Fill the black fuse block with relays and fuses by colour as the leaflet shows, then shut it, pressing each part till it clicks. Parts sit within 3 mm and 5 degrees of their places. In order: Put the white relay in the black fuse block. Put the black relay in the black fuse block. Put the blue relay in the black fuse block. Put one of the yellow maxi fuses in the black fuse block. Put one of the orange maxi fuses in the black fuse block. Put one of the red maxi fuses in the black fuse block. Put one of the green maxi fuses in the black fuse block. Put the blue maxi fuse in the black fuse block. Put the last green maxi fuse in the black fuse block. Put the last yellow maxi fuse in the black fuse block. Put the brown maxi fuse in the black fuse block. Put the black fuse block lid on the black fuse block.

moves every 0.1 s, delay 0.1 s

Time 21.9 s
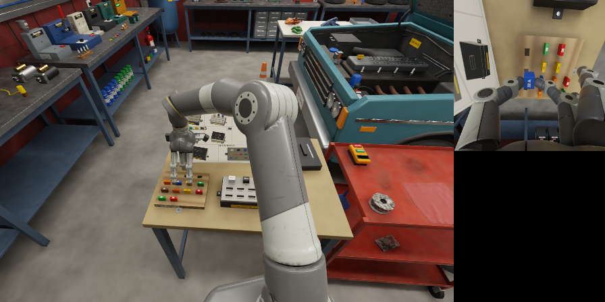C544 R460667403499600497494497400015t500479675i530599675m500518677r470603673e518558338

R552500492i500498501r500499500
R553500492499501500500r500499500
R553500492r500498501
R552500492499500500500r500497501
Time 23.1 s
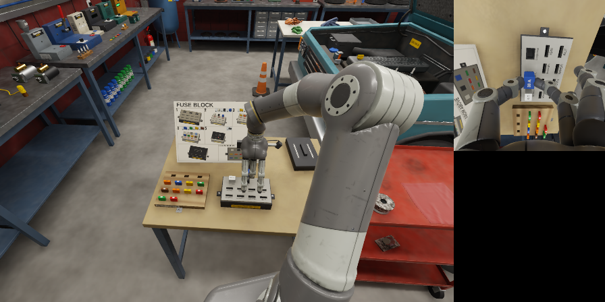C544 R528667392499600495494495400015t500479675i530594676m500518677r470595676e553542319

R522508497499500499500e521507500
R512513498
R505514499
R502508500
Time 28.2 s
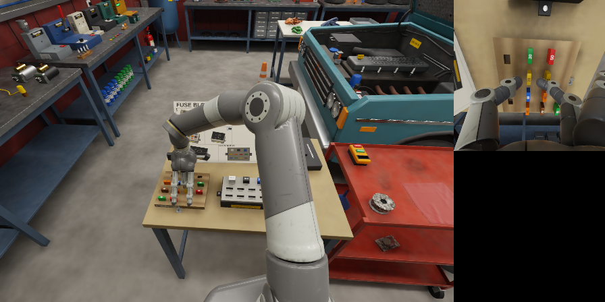C544 R458683392501600498493498400027t500474676i530625657m500524678r470624657e523560341

hold
hold
hold
Rt500502500m500498500
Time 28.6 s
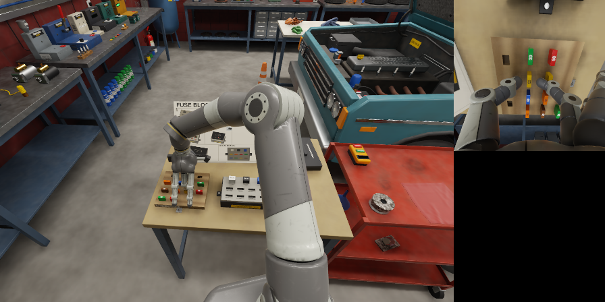C544 R458684392500600498493498400027t500474676i530625657m500524678r470624657e523561342

Rt500504500m500496500
Rm500496500
Rt500504500m500496500
Rt500504500m500496500
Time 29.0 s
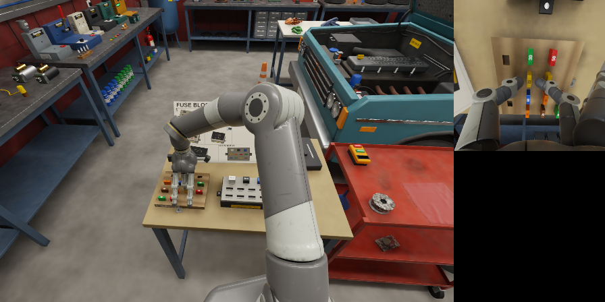C544 R458684392500600498493498400019t500478676i530625657m500520678r470624657e523561342

Rt500504500m500496500
Rt500504500m500496500
Rt500504500m500496500
Rt500504500m500496500
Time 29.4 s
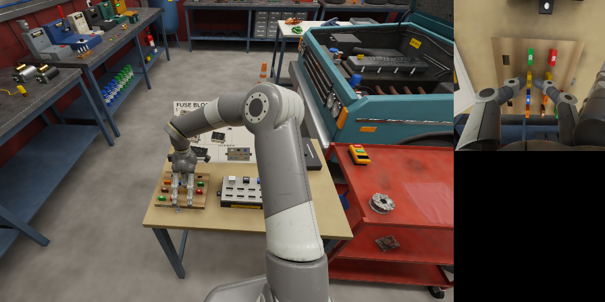C544 R458684392500600498493498400011t500481675i530625657m500516678r470624657e523561342

Rt500504500m500496500
Rt500504500m500495500
Rt500502499m500496498
Rt500510495i500495505m500483492r500497502
Rt500518491i500493506m500472485r500493506
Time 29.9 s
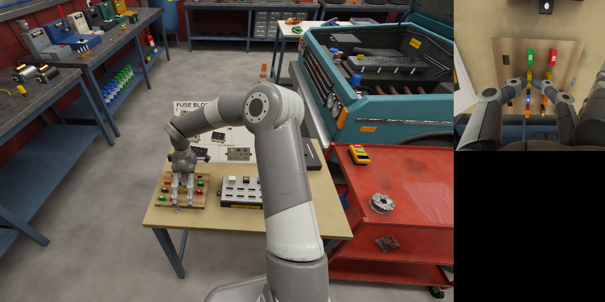C544 R458684392500600498493498400005t500484676i530625657m500513678r470624657e523561342

Rt500521489i500493506m500469482r500493506
R500494499i500492506m500469483r500492506
R501485499t500520490i500492506r500492506e506495496
R505475499i500492506r500492506
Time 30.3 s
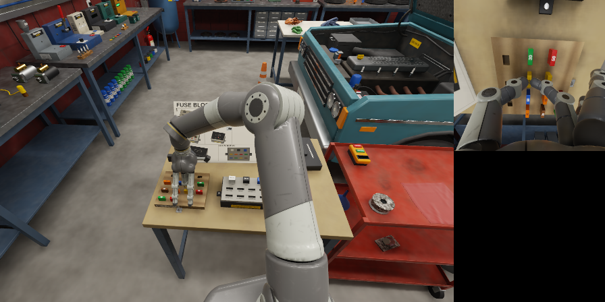C544 R458682392500600498493498400002t500486675i530616665m500511677r470615665e524560341

R511468498i500492505r500492505
R523472495i500492505r500492505
R539483492i500493504r500494504
R547493490499500500500i500493504r500493504
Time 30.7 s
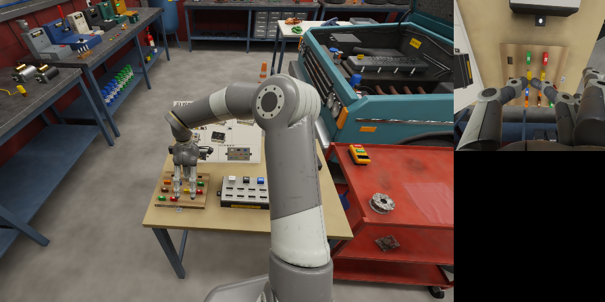C544 R464671391500600499493499400002t500486675i530607670m500511677r470606671e529554335

R549498490
R549500489498500500500i500495502r500498501
R549500489r500498501
R543501491i500497501r500498501
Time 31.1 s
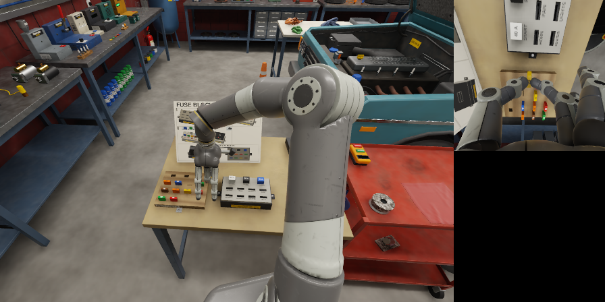C544 R485669386500600498493498400002t500486675i530600674m500511677r470600674e541546327

R534502493i500496502
R524506495
R516509497
R508507498
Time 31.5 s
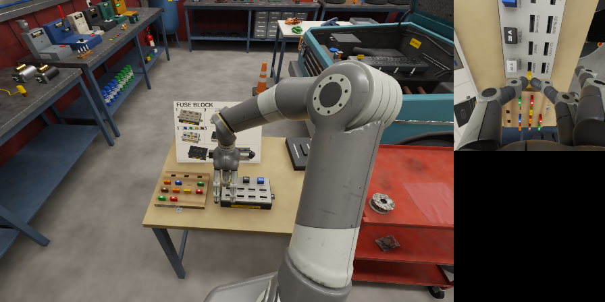C544 R501671383499600497493497400002t500486675i530595676m500511677r470599675e549543321

hold
hold
R500502500501500499500
R500505500503499499500
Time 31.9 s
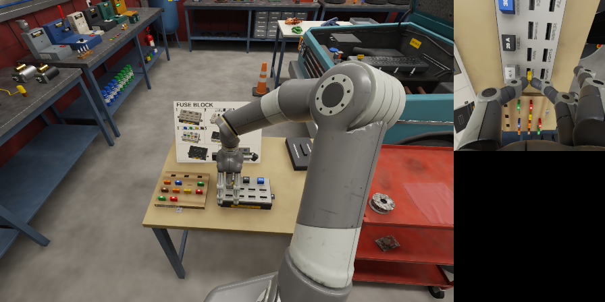C544 R503672382500600497493497400002t500486675i530594677m500511677r470599675e549543321

R500506499
R500506499501500500500
R500507500
R500508500
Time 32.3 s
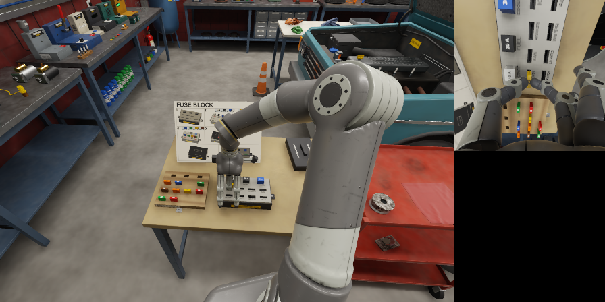C544 R503675382500600500494500400002t500486675i530594677m500511677r470599675e548543321

R500508500
R500510500
R500512500
R501514499
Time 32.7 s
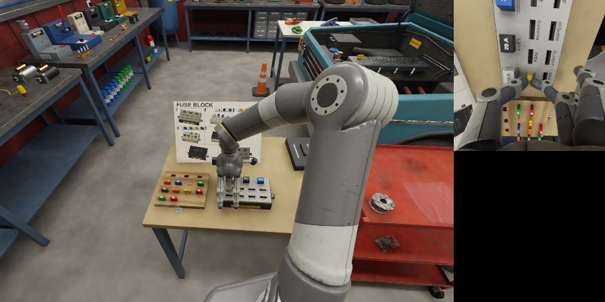C544 R502678383501600500494500400002t500486674i530594677m500511677r470599675e548544323

R501512499
R500509499
R500505499
R500502499
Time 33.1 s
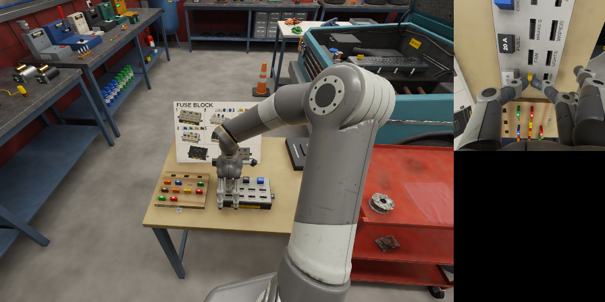C544 R502679383500600500494500400002t500487674i530594677m500512677r470599675e548545324

R500501499
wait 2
Rt500510496m500483493
Rt500500499m500499500
Rt500498500m500501500
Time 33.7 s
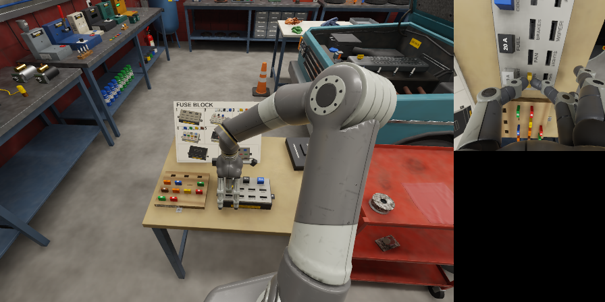C544 R503678382501600500494500400002t500486674i530594677m500512677r470599675e548545323

R500502500t500497500m500502500
Rt500498500
hold
R500495500
